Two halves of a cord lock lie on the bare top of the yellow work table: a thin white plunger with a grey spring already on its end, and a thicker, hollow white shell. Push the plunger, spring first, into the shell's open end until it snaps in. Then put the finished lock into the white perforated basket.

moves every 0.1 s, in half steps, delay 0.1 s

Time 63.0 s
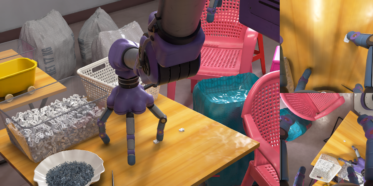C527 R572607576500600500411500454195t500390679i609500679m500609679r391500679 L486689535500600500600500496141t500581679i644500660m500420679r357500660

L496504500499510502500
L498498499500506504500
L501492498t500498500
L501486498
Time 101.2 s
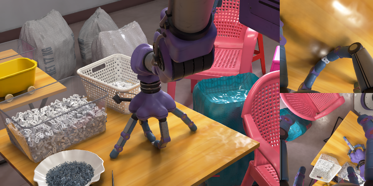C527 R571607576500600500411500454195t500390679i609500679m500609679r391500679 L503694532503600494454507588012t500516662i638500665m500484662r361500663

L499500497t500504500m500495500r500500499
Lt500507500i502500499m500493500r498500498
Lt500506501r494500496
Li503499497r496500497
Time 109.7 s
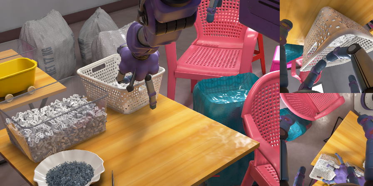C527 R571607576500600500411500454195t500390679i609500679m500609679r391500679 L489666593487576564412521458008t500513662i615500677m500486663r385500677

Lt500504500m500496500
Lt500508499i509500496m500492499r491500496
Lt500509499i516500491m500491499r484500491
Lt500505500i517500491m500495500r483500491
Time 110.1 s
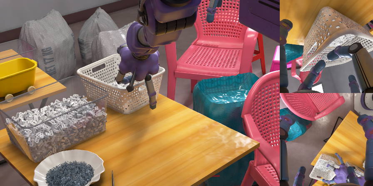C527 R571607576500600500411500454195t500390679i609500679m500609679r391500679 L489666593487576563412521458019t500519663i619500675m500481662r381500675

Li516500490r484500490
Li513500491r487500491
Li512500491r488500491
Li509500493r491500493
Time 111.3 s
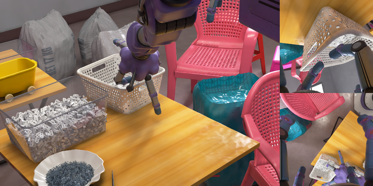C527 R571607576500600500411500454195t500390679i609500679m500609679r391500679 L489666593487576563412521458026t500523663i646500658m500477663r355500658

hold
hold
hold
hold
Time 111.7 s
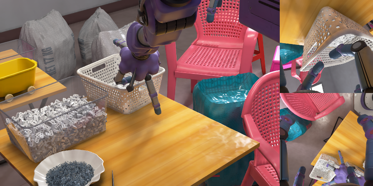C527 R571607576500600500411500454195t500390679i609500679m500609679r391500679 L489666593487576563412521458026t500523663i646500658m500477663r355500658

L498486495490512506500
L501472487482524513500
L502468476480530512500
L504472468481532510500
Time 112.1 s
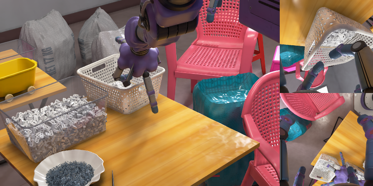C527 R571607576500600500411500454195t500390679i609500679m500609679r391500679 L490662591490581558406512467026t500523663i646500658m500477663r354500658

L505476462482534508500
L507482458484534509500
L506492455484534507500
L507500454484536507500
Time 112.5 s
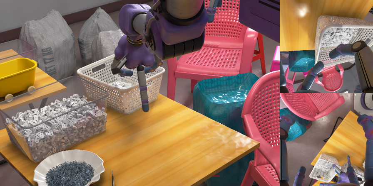C527 R572607576500600500411500454195t500390679i609500679m500609679r391500679 L491658582497587549401503490026t500523663i646500658m500477663r354500658

L507506454484536507500
L505512453484536507500
L506520451484536507500
L507524454485534506500
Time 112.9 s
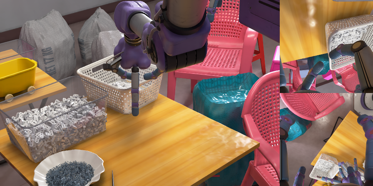C527 R572607576500600500411500454195t500390679i609500679m500609679r391500679 L493660572504592539402497517026t500523663i646500658m500477663r354500658

L508522461488526505500
L505518471491520504500
L503512486
hold
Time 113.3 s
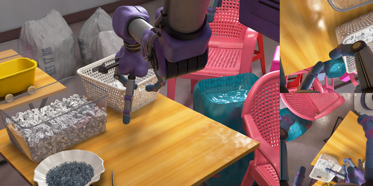C527 R572607576500600500411500454195t500390679i609500679m500609679r391500679 L494664564507595532407495535026t500523663i646500658m500477663r354500658

L500500500
hold
hold
hold
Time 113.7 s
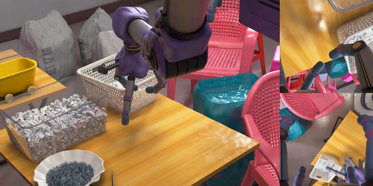C527 R571607576500600500411500454195t500390679i609500679m500609679r391500679 L494664564507595531406495535026t500523663i646500658m500477663r354500658

hold
hold
hold
hold
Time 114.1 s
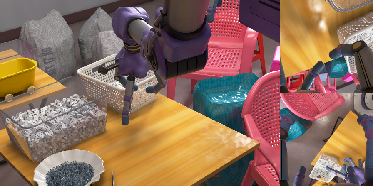C527 R571607576500600500411500454195t500390679i609500679m500609679r391500679 L494664564507595531406496535026t500523663i646500658m500477663r354500658

hold
hold
hold
hold
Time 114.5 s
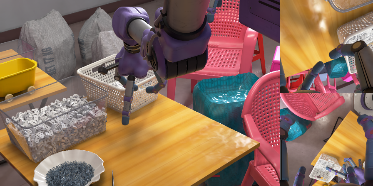C527 R571607576500600500411500454195t500390679i609500679m500609679r391500679 L494664564507595531406496535026t500523663i646500658m500477663r354500658

done
